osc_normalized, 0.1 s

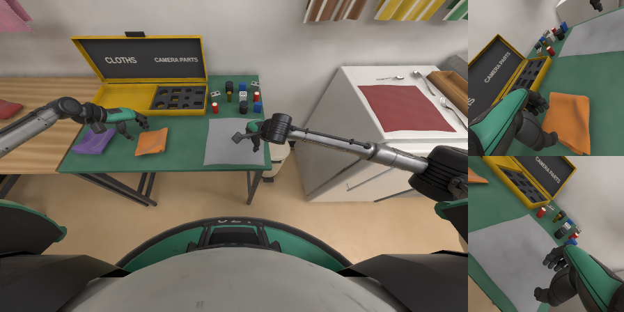R 438 -73 68, -1 0 -100, 97 24 -1, 47, tips 15 16 125, 21 78 125, 4 78 125, -12 79 121, -27 81 109. L 485 382 73, 0 1 -100, -80 60 0, 48, tips 15 -15 125, 21 -79 126, 4 -78 125, -12 -78 122, -28 -80 110. Base. Head 0 57. Camera 90 0 567, 50 0 -87, 0 -100 0

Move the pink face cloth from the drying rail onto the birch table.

[0.007, -0.017, 0.023, 0.000, 0.000, 0.000, 0.01, 0.000, 0.000, 0.000, 0.000, 0.000, 0.000, 0.000, 0.000, 0.000, 0.000, 0.000, 0.000, 0.000, 0.000, 0.000, -0.003, 0.015, 0.004, -0.001, -0.003, -0.107, -0.01, 0.000, 0.000, 0.000, 0.000, 0.000, 0.000, 0.000, 0.000, 0.000, 0.000, 0.000, 0.000, 0.000, 0.000, 0.000, 0.000, 0.000, 0.000, 0.000, 0.000]
